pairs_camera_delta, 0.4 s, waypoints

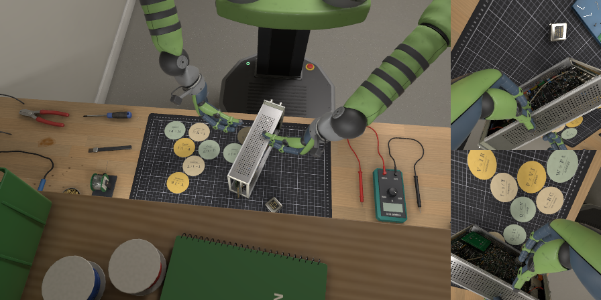R 26 -76 1045, 86 49 13, -29 28 92, 32, tips 15 17 147, 23 64 144, 6 65 144. L 121 -38 1018, -85 -19 48, -33 -53 -78, 0, tips 14 -33 146, 20 -46 143, 7 -46 143. Camera 1027, -5 -44 -90

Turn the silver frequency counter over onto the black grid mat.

R: position x=+9 y=+4 z=-3 rotation rx=+0.0 ry=-0.1 rz=-0.3 grip=+1 thumb thumb_x=+0 thumb_y=+0 thumb_z=+0 index index_x=+0 index_y=+0 index_z=+0 middle middle_x=+0 middle_y=+0 middle_z=+0 | L: position x=+0 y=+0 z=+4 rotation rx=+0.4 ry=+0.3 rz=+0.0 thumb thumb_x=+6 thumb_y=-36 thumb_z=-7 index index_x=-2 index_y=+19 index_z=-10 middle middle_x=-1 middle_y=+10 middle_z=-6
